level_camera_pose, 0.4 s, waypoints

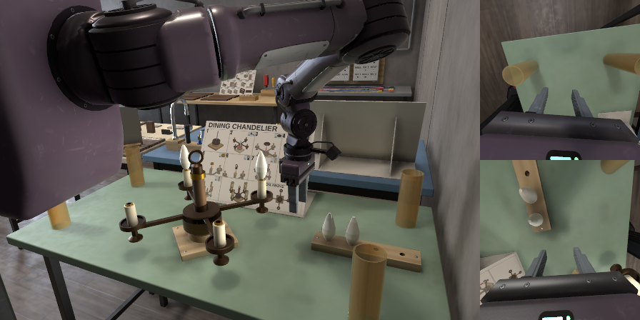R 128 379 735, 1 100 0, -51 0 -86, 53. L -539 286 1037, 0 100 0, 60 0 80, 46. Base. Camera 1308, -2 33 94, 100 5 0
R532595434501600500449500414053 L365571509500600500560500580046 B500500500

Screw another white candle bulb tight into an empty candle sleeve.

R533596435500600499449499414053 L366572511500600500560500580046 B469494500
